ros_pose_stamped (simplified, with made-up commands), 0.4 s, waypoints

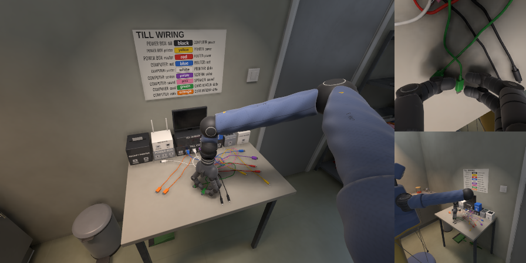R 633 -221 812, -8 8 -99, -74 -68 1, 16, tips 0 -20 160, 15 18 160, -15 18 160. Base. Head -17 32. Camera 143 -32 1500, 81 -24 -54, -29 -96 0
pose: {position: {x: 0.6333, y: -0.2208, z: 0.8125}, orientation: {x: -0.914, y: 0.402, z: 0.054, w: 0.018}}
gripper: {position: 0.0160}
thumb: {thumb_x: 0.0000, thumb_y: -0.0204, thumb_z: 0.1597}
index: {index_x: 0.0152, index_y: 0.0182, index_z: 0.1600}
middle: {middle_x: -0.0152, middle_y: 0.0180, middle_z: 0.1603}
base: {forward: 0.0000, left: 0.0000, turn_left: 0.000}
head: {pan: -0.296, tilt: 0.561}

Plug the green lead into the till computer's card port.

pose: {position: {x: 0.6264, y: -0.2275, z: 0.8216}, orientation: {x: -0.909, y: 0.414, z: 0.053, w: 0.019}}
gripper: {position: 0.0130}
thumb: {thumb_x: 0.0000, thumb_y: -0.0184, thumb_z: 0.1587}
index: {index_x: 0.0152, index_y: 0.0167, index_z: 0.1595}
middle: {middle_x: -0.0152, middle_y: 0.0163, middle_z: 0.1598}
base: {forward: 0.0000, left: 0.0001, turn_left: 0.000}
